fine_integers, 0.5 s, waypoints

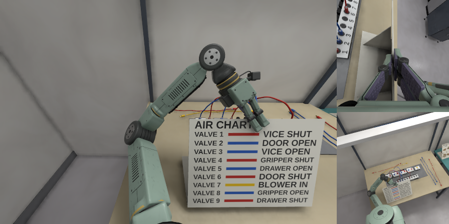R 530 -266 281, -37 -63 -68, -87 -2 49, 3. Base. Camera 244 3 516, 82 2 -57, 3 -100 0
52990,-26577,28086,18086,-14689,1543,254,0,0,0

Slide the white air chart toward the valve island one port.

52861,-19209,26627,18021,-14724,1442,0,0,26,1
